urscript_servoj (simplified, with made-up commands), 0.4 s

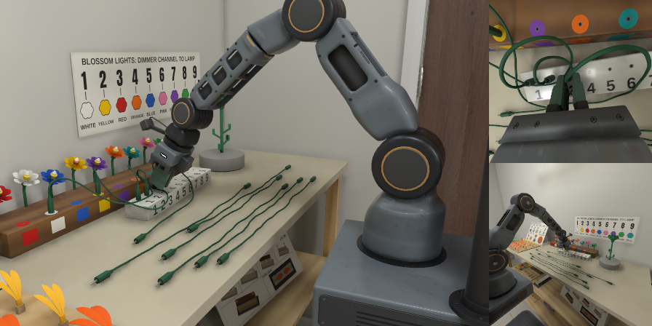R joints 5 30 102 11 19 -17, 610 -37 65, 48 2 -87, 4 -100 -1, 11. Torso joints 391. Base. Camera 51 790 366, 37 -89 -25, -92 -38 0
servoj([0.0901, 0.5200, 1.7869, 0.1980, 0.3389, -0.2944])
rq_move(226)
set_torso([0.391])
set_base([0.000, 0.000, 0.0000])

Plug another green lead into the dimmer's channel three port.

servoj([0.0903, 0.5448, 1.7871, 0.2031, 0.3235, -0.3003])
rq_move(255)
set_base([0.000, 0.000, -0.0002])
